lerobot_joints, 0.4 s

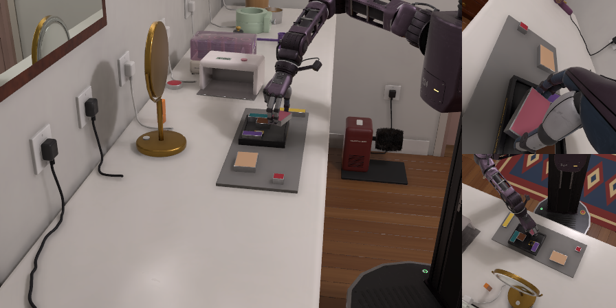R joints 110 60 -126 114 90 -32 2, 471 -171 74, 0 0 -100, 66 75 0, 65, tips 13 -1 105, 20 76 106, 5 77 105, -8 35 47, -18 35 43. Torso joints 593. Base. Camera 883 1332 735, -16 -88 -45, -98 17 1
{"j1.pos": 109.7, "j2.pos": 60.4, "j3.pos": -126.5, "j4.pos": 113.8, "j5.pos": 90.3, "j6.pos": -31.8, "j7.pos": 1.9, "grip.pos": 80, "thumb_x.pos": 12.6, "thumb_y.pos": -0.9, "thumb_z.pos": 104.9, "index_x.pos": 19.9, "index_y.pos": 76.1, "index_z.pos": 105.6, "middle_x.pos": 5.3, "middle_y.pos": 76.5, "middle_z.pos": 105.2, "ring_x.pos": -7.9, "ring_y.pos": 35.0, "ring_z.pos": 47.4, "little_x.pos": -18.2, "little_y.pos": 35.1, "little_z.pos": 42.7, "t1.pos": 593.2, "forward.pos": 0.0, "left.pos": 0.0, "turn_left.pos": 0.0}

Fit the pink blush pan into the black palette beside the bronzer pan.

{"j1.pos": 98.9, "j2.pos": 66.3, "j3.pos": -114.2, "j4.pos": 103.6, "j5.pos": 117.2, "j6.pos": -44.8, "j7.pos": -47.4, "grip.pos": 62, "thumb_x.pos": 12.9, "thumb_y.pos": 11.8, "thumb_z.pos": 105.9, "index_x.pos": 19.0, "index_y.pos": 69.4, "index_z.pos": 106.3, "middle_x.pos": 5.0, "middle_y.pos": 70.5, "middle_z.pos": 105.2, "ring_x.pos": -8.9, "ring_y.pos": 36.0, "ring_z.pos": 46.4, "little_x.pos": -18.0, "little_y.pos": 35.1, "little_z.pos": 42.5, "t1.pos": 595.0, "forward.pos": 0.1, "left.pos": 0.0, "turn_left.pos": 0.0}
